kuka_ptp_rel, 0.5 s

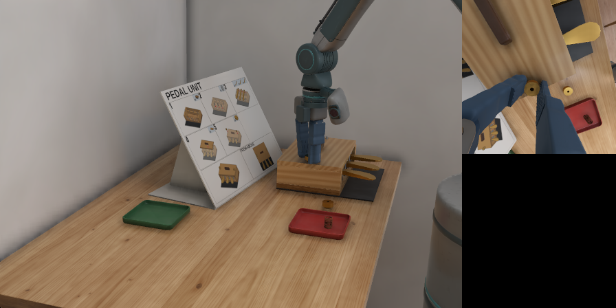R joints -62 41 103 -1 37 -77, 291 483 94, 0 -2 -100, -64 -77 1, 24. Torso joints 253. Base. Camera -1160 123 561, 89 35 -30, 38 -93 2

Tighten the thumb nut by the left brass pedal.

PTP_REL {A1 -0.80, A2 0.87, A3 -1.84, A4 0.15, A5 0.79, A6 64.60}
GRIP(20.4)
